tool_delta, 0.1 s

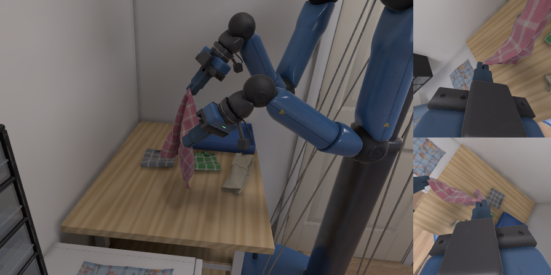R -27 235 801, -57 82 -5, -56 -35 75, 2. L -26 326 636, -71 69 14, 62 51 60, 2. Base. Camera 583, 3 44 90, 100 -6 0

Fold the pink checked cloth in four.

R491496502500501486502 L496500493498497509502 B500500500
